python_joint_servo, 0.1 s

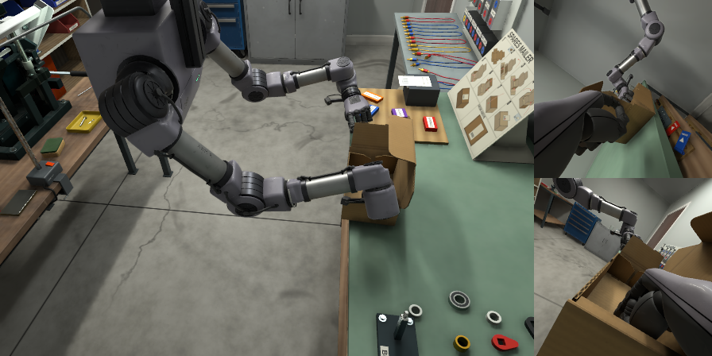R joints 27 -9 78 46 -92 -68, 546 -24 853, -1 33 -95, 18 93 32, 0, tips 21 44 80, 20 47 124, 5 43 74, -11 40 66, -27 37 60. L joints 22 24 81 95 -86 -92, 541 219 897, 30 -55 -77, 6 82 -56, 0, tips 33 -78 94, 26 -109 122, 5 -40 64, -11 -38 59, -27 -36 54. Torso joints 464. Base. Camera 367 -829 1660, -10 73 -67, 99 9 -5
right.servo_j([0.479, -0.164, 1.359, 0.806, -1.597, -1.180])
right.gripper.move(0.000)
right.move_thumb(0.021, 0.044, 0.080)
right.move_index(0.020, 0.047, 0.124)
right.move_middle(0.005, 0.043, 0.074)
right.move_ring(-0.011, 0.040, 0.066)
right.move_little(-0.027, 0.037, 0.060)
left.servo_j([0.378, 0.421, 1.418, 1.660, -1.496, -1.602])
left.gripper.move(0.000)
left.move_thumb(0.033, -0.078, 0.094)
left.move_index(0.026, -0.109, 0.122)
left.move_middle(0.005, -0.040, 0.064)
left.move_ring(-0.011, -0.038, 0.059)
left.move_little(-0.027, -0.036, 0.054)
torso.move(0.464)
base.move(0.000, 0.000, 0.000)

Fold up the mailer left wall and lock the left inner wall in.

right.servo_j([0.471, -0.166, 1.346, 0.796, -1.589, -1.191])
right.move_index(0.020, 0.052, 0.125)
right.move_middle(0.005, 0.044, 0.074)
left.servo_j([0.516, 0.365, 1.324, 1.577, -1.687, -1.473])
left.move_index(0.026, -0.111, 0.121)
left.move_middle(0.005, -0.039, 0.064)
left.move_ring(-0.011, -0.038, 0.058)
